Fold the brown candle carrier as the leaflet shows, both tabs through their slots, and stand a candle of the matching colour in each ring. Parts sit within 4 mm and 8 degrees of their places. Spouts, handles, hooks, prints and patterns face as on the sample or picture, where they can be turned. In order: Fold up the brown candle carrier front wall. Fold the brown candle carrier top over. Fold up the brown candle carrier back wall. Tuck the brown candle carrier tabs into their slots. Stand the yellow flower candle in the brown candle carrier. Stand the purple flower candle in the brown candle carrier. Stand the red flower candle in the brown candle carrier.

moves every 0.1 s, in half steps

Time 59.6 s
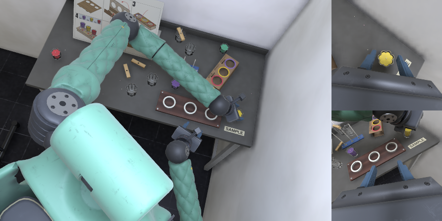C568 R566808354544562566583500444058e570822205 L624826380567573516523500403058e485750435

hold
hold
L499496497500500500497
hold
hold
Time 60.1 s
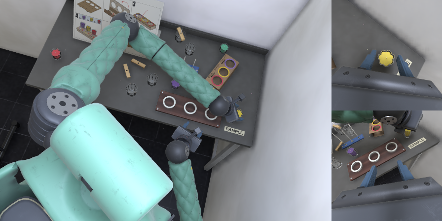C568 R566809354544562566583500444058e570822205 L624826380567573516523500403056e485750435

L499498497501500498497
L499498497501500498497
L499498497500500500497
L501496498500500500497
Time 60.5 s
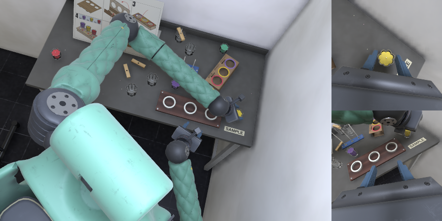C568 R566808354544562566583500444058e570822205 L624826380567572516523500403050e485751435

L499496497500500500497
L499498497500500500497
L499498497500500500497
L499498497500500500497
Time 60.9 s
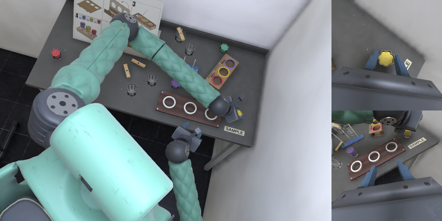C568 R566809354544562566583500444058e570822205 L624826380567573516523500403044e485751435

L499496497500500500497
hold
L499496497500500500497
hold
L499496497502500501497
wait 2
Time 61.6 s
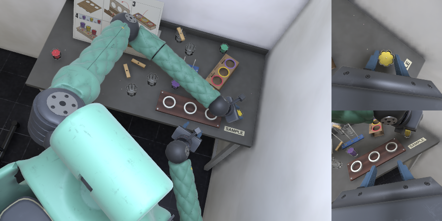C568 R566809354544562566583500444058e570822205 L624826380567573516523500403043e485751435

hold
L499488497
L499474497
L498456499
L498440504500496500500
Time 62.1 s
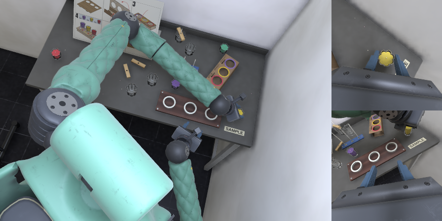C568 R566809354544562566583500444058e570822205 L624822380567573516523500403043e485748436

L494436523500490500500
L489440548500484500500
L482462578500478500500
L477486593500476500500
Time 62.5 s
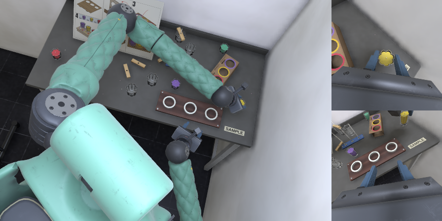C568 R566808354544562566583500444058e570822205 L623811387565573521531500405043e481742439

L475496607501474498500
L475498607501474498500
L476498605500476500500
L476496599500476500500
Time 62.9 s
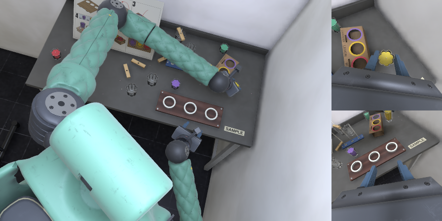C568 R566809354544562565583500444058e570822205 L617811412560573534550500413043e472741442

L476496604502476501500
L476498595502478501500
L479500585500480500500
L484508559500484500500
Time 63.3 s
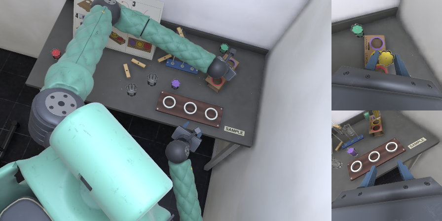C568 R566809354544562566583500444058e570822205 L613811433553573543563500422043e466739444

L491514533
L497516507
L499508497
hold
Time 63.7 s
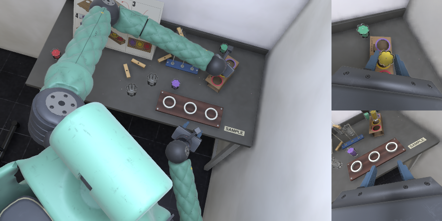C568 R566809354544562566583500444058e570822205 L611815438552573545566500425043e465741443

L499496497
hold
L499498497
L501504498
L501512498
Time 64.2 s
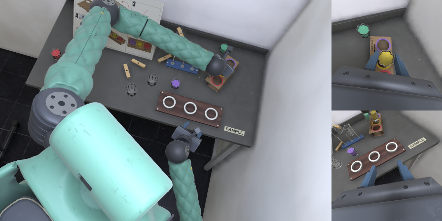C568 R565809354544562566583500444058e570822205 L611815438552573545566500425043e465741443

L499522497
L500530496
L500532496
L500530496
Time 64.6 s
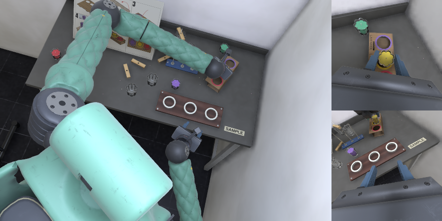C568 R566809354544562566583500444058e570822205 L611822438551573545566500425043e466744442

L499522497
L499514497501500498509
L501504498
hold
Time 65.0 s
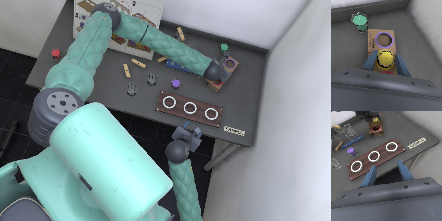C568 R566809354544562566583500444058e570822205 L612826438552572545566500425052e466746441

hold
hold
hold
L499486497
L497472497
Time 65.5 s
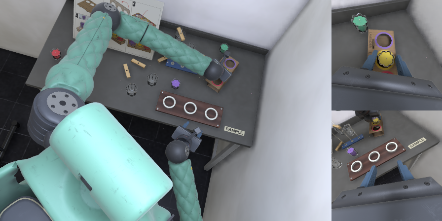C568 R566809354544562566583500444058e570822205 L612825438552572545566500425052e466746441

L496448494
L491432491500498500507
L462430482499494502500
L427440471499490502500
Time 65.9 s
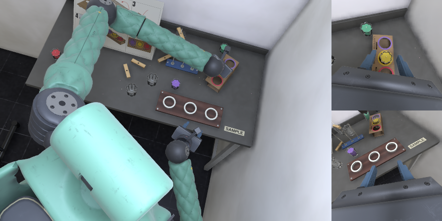C568 R566809354544562566583500444058e570822205 L606812435550573547568500427059e462741444

L407458464499488502500
L399470462497488501500
L390480461497488501500e431486506
L391486459499488502500
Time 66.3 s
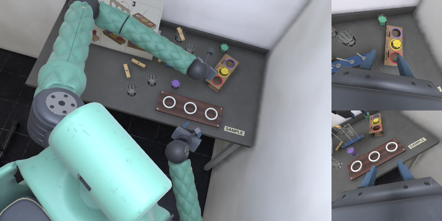C568 R565808354544562566583500444058e570822205 L584806428546574550574499433059e447737446

L393492460499488502500
L393498460499488502500
L389502458499488502500
L393506460499488502500
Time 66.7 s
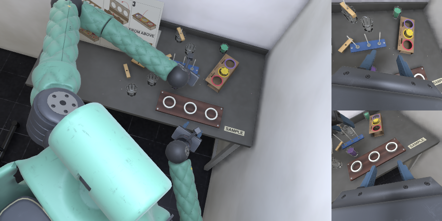C568 R566809354544562566583500444058e570822205 L564806421542574553579499439059e431736445

L406516465498486504500
L425522472499486502500
L452526480499488502500
L476522489499490502500
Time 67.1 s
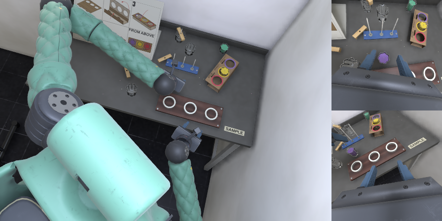C568 R565808354544562566583500444058e570821205 L548811415535575556585500447059e422738443

L492512494
L499502497
hold
hold
L500504500
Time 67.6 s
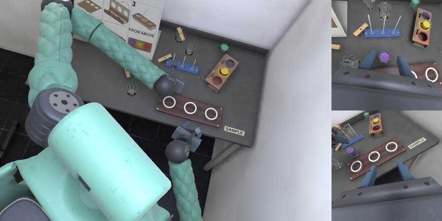C568 R566809354544562566583500444058e570822205 L547812415534576556586500448059e422739443

L503514503
L507530508e513508500
L510542511
L507544508
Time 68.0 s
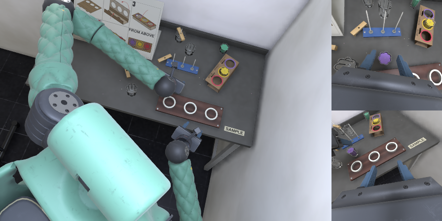C568 R565809354544562566583500444058e570822205 L549819417534576556585500448059e424741442

L501540503
L499528497
L500520496
L500508496
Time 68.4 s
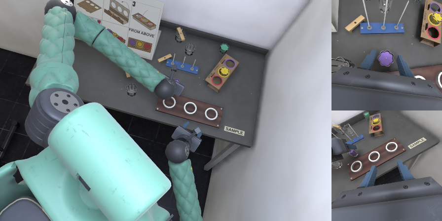C568 R565808354544562566583500444058e570822205 L549826418534576556586500448059e425744441

hold
hold
L501496498500500500497
hold
hold
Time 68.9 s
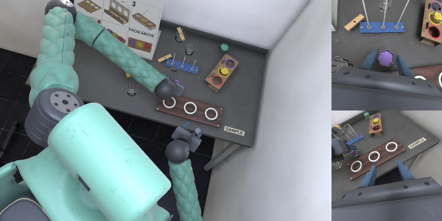C568 R566809354544562566583500444058e570822205 L549826418534576556586500448056e425744441

L499498497501500498497
hold
L499498497502500501497
hold
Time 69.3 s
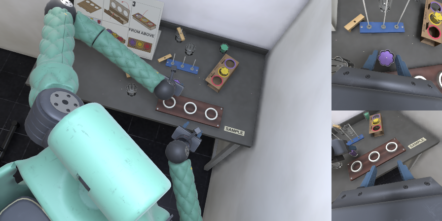C568 R565809354544562566583500444058e570822205 L549827418534575556586500448050e425744441

L501496498500500500497
hold
L499496497500500500497
hold
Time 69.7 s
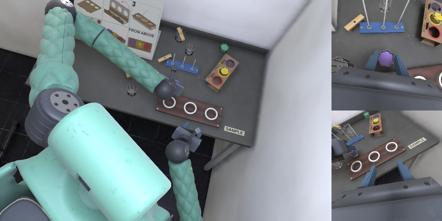C568 R566809354544562566583500444058e570822205 L549826418534575556586500448044e425744441

L499498497500500500497
hold
L499498497500500500497
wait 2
L502498496500500500497
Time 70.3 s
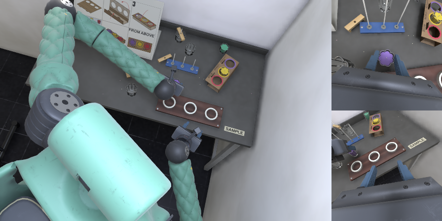C568 R566809354544562566583500444058e570822205 L549826418534575556586500448042e425744441

hold
hold
hold
L499486497
L499470497
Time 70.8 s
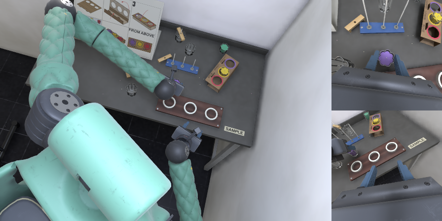C568 R566809354544562566583500444058e570822205 L549825418534576556586500448042e425744441

L499446497
L503426497500504500500
L519414507500508500500
L539416516500514500500e510458516
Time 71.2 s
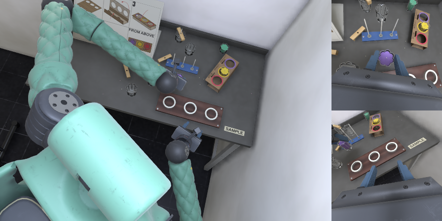C568 R565808354544562566583500444058e570822205 L551811419536576554583500445042e423738443

L573444529500518500500e536470517
L596478540502520501500e558488513
L609494546502520501500
L606496547501520498500
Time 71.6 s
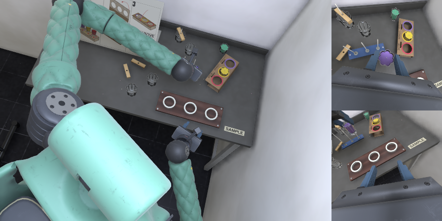C568 R566809354544562565583500444058e570822205 L572806428543576549575500433042e433734446

L604496546501520498500
L603494543500520500500
L605494544500520500500
L607494545501520498500
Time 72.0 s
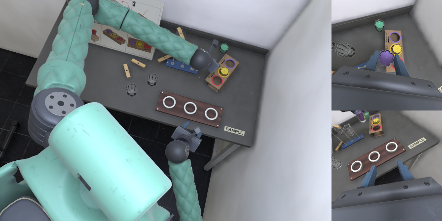C568 R565808354544562565583500444058e570822205 L594806438550576542564500423042e447734447

L606496547501520498500e581492500
L601496544500520500500
L595496542500518500500
L583502534501516498500
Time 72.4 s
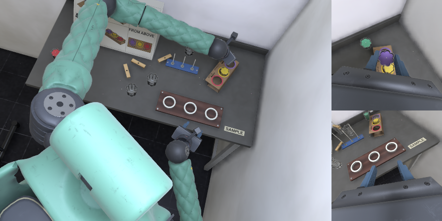C568 R566809354544562565583500444058e570822205 L615806447555576535553500415042e462731447

L554520521501510498500
L528536511
L508538502500502500500
L498528499
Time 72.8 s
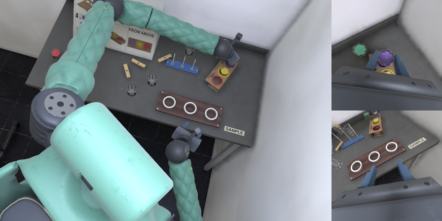C568 R565809354544562566583500444058e570822205 L621813450557576532550499413042e469734445

L497516497
hold
hold
hold
hold
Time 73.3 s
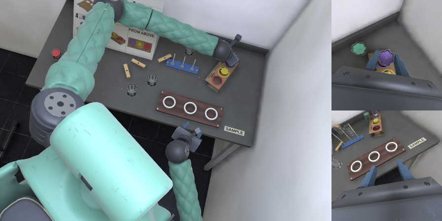C568 R566809354544562566583500444058e570822205 L621815450557576532550500413042e469735445

L499504497
L499512497
L499524497
L499532497
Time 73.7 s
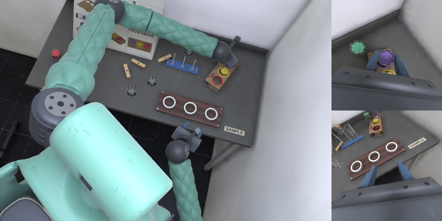C568 R565809354544562566583500444058e570822205 L621819450557576532550499413042e470737444

L499534497
L499528497
L499520497
L499514497502500501509
